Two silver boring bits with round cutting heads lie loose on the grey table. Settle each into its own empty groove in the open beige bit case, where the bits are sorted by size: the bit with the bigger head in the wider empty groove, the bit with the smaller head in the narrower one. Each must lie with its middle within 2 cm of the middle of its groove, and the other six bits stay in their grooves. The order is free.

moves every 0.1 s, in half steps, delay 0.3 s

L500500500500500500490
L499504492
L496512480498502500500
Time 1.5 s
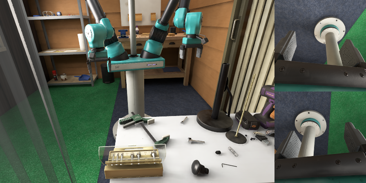C525 R447561454500600499401500484094 L578551478500600500401500484094

L492526456494504500500
L488540431492506501500
L485552413490508501500
L482556401488510501500
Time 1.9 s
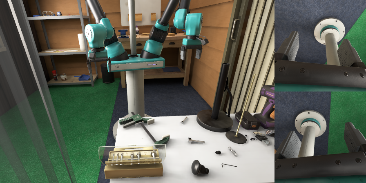C525 R447561454500600499401500484094 L578553475500600499401500485084

L481558397486510501500
L481560395486510501500
L481560395486508501500
L481560395486508501500
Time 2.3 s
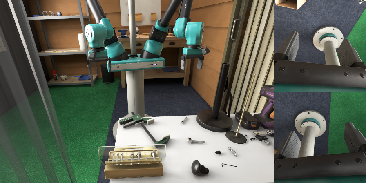C525 R447561454500600499401500484094 L574566453499600490400498492084

L481560395486510499500
L481560395486510499500
L481560393486510499500
L483558395486510499500
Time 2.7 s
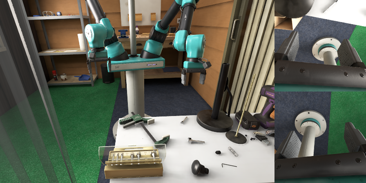C525 R447561454500600499401500484094 L571577433498598483400497498084

L483560393486508499500
L483560393486508499500
L483562397486508497500
L484564401488508497500
